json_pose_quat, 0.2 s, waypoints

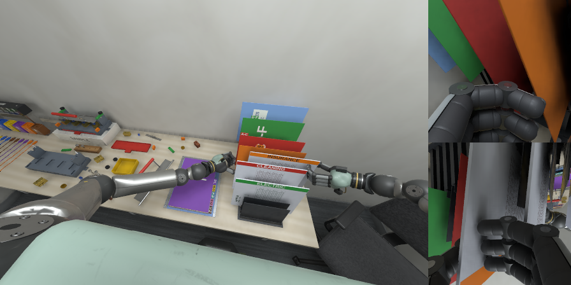R 508 -337 225, 35 82 -45, -91 40 2, 0, tips 0 -25 144, 23 -12 127, 0 -12 127, -23 -11 127. L 574 -23 147, 64 -70 -31, -76 -55 -34, 52, tips 0 91 135, 23 22 98, 0 22 98, -23 22 98. Base. Head 10 50. Camera 130 12 797, 63 11 -77, 17 -98 0
{"right": {"position": [0.508, -0.337, 0.225], "rotation": [0.435, -0.461, 0.716, 0.292], "gripper": 0.000, "thumb": [0.000, -0.025, 0.144], "index": [0.023, -0.012, 0.127], "middle": [0.000, -0.012, 0.127], "ring": [-0.023, -0.011, 0.127]}, "left": {"position": [0.574, -0.023, 0.147], "rotation": [0.136, 0.670, -0.453, 0.572], "gripper": 0.052, "thumb": [0.000, 0.091, 0.135], "index": [0.023, 0.022, 0.098], "middle": [0.000, 0.022, 0.098], "ring": [-0.023, 0.022, 0.098]}, "base": [0.000, 0.000, 0.000], "head": [0.176, 0.872]}

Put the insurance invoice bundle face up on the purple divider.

{"right": {"position": [0.513, -0.336, 0.235], "rotation": [0.440, -0.457, 0.719, 0.285], "gripper": 0.001, "thumb": [0.000, 0.006, 0.127], "index": [0.023, -0.019, 0.123], "middle": [0.000, -0.019, 0.124], "ring": [-0.023, -0.018, 0.122]}, "left": {"position": [0.576, -0.007, 0.147], "rotation": [0.138, 0.670, -0.453, 0.571], "gripper": 0.053, "thumb": [0.000, 0.093, 0.134]}, "head": [0.172, 0.868]}
